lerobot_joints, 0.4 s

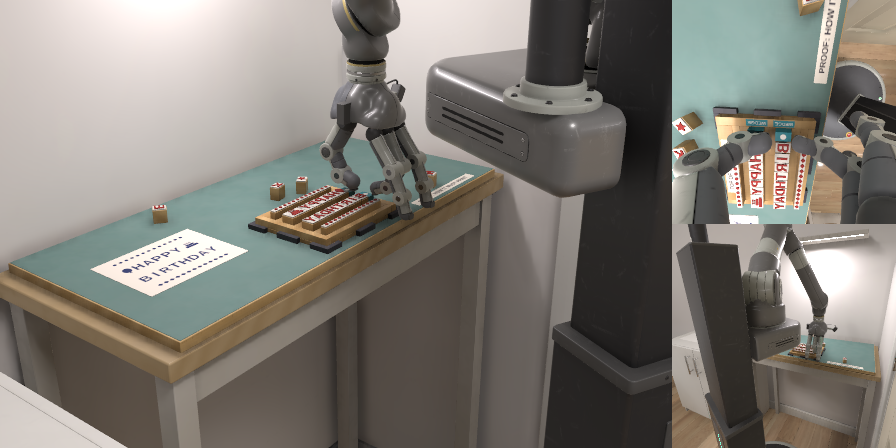R joints -46 46 -35 128 58 32 101, 447 94 914, -1 1 -100, -89 -45 0, 23, tips 0 -27 160, 30 95 176, 0 20 161, -30 96 176. Torso joints 902. Base. Camera -675 661 1387, 84 -38 -39, -42 -91 -1
{"j1.pos": -46.0, "j2.pos": 45.9, "j3.pos": -35.5, "j4.pos": 128.2, "j5.pos": 57.9, "j6.pos": 32.0, "j7.pos": 101.1, "grip.pos": 15, "thumb_x.pos": 0.0, "thumb_y.pos": -27.0, "thumb_z.pos": 159.7, "index_x.pos": 30.3, "index_y.pos": 94.7, "index_z.pos": 176.0, "middle_x.pos": 0.0, "middle_y.pos": 19.7, "middle_z.pos": 161.0, "ring_x.pos": -30.3, "ring_y.pos": 95.7, "ring_z.pos": 176.2, "t1.pos": 901.6, "forward.pos": 0.0, "left.pos": 0.0, "turn_left.pos": 0.0}

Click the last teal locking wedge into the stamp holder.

{"j1.pos": -45.3, "j2.pos": 45.0, "j3.pos": -34.6, "j4.pos": 129.4, "j5.pos": 60.6, "j6.pos": 29.8, "j7.pos": 99.3, "grip.pos": 10, "thumb_x.pos": 0.0, "thumb_y.pos": -20.5, "thumb_z.pos": 157.8, "index_x.pos": 30.3, "index_y.pos": 125.2, "index_z.pos": 157.1, "middle_x.pos": 0.0, "middle_y.pos": 16.2, "middle_z.pos": 160.3, "ring_x.pos": -30.3, "ring_y.pos": 124.3, "ring_z.pos": 156.4, "t1.pos": 901.7, "forward.pos": 0.0, "left.pos": 0.0, "turn_left.pos": 0.0}
